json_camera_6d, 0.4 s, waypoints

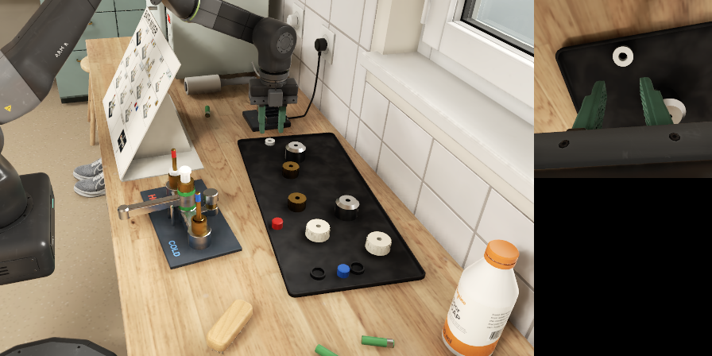R 11 -125 1266, -4 83 56, 99 -5 14, 35. Base. Camera 670, 4 -83 -56
{"arm": {"position": [0.011, -0.125, 1.266], "rotation": [-0.138, -0.556, 0.819, 0.990, -0.047, 0.135], "gripper": 0.035}, "base": [0.000, 0.000, 0.000]}

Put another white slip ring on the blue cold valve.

{"arm": {"position": [0.009, -0.134, 1.287], "rotation": [-0.201, -0.559, 0.804, 0.979, -0.079, 0.189], "gripper": 0.035}, "base": [0.000, 0.000, 0.000]}
